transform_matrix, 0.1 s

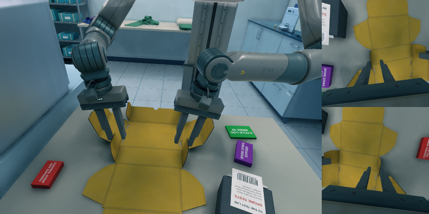R 574 -210 84, -4 16 -99, 25 -95 -17, 35. L 521 5 85, 5 -17 -98, 25 -95 17, 35. Base. Camera 954 46 488, -80 -23 -55, -30 95 4
right matrix: 0.968 0.246 -0.043 0.574 0.250 -0.955 0.161 -0.210 -0.002 -0.166 -0.986 0.084; gripper: 0.035
left matrix: 0.968 0.247 0.046 0.521 0.252 -0.953 -0.168 0.005 0.002 0.174 -0.985 0.085; gripper: 0.035
base: 0.000 0.000 0.000

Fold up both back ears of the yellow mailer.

right matrix: 0.968 0.235 -0.086 0.566 0.250 -0.912 0.324 -0.177 -0.002 -0.336 -0.942 0.078; gripper: 0.051
left matrix: 0.968 0.237 0.086 0.530 0.252 -0.914 -0.319 -0.026 0.003 0.330 -0.944 0.078
